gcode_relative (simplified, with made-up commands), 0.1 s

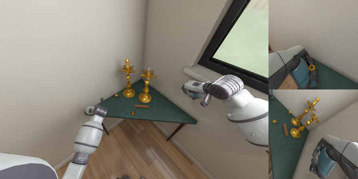R 574 -325 298, 20 -28 -94, 82 58 0, 0, tips 24 45 133, 27 71 136, 9 55 93. L 560 420 -2, 48 6 -87, 12 -99 0, 10, tips 25 -35 132, 27 -78 134, 9 -54 88. Base. Head 6 48. Camera 136 7 804, 67 7 -74, 10 -100 0

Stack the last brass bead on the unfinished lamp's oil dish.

T2 G91 G1 X0.0 Y0.0 Z0.0 A0.0 B0.0 C0.0 S0.0
T2 M100 (middle) 0.0 -0.2 -1.2
